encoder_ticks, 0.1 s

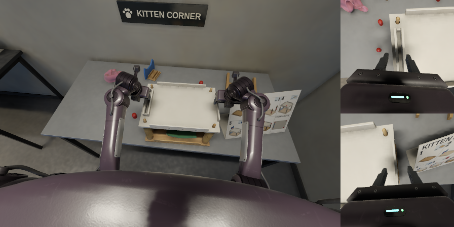R joints 13 0 7 97 -44 -89 38, 567 -217 301, 36 0 -93, -1 -100 0, 58. L joints 9 -4 4 102 -24 -86 12, 563 189 307, 41 -7 -91, -14 -99 1, 49. Torso joints 943. Base. Camera 124 7 879, 52 5 -85, 10 -100 0
2200,2049,2127,3154,1545,1040,2476,58,2147,2008,2091,3211,1772,1065,2188,49,943,0,0,2048

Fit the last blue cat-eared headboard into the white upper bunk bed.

2183,2057,2123,3182,1547,1051,2485,58,2131,1996,2113,3233,1751,1084,2162,46,943,0,0,2048
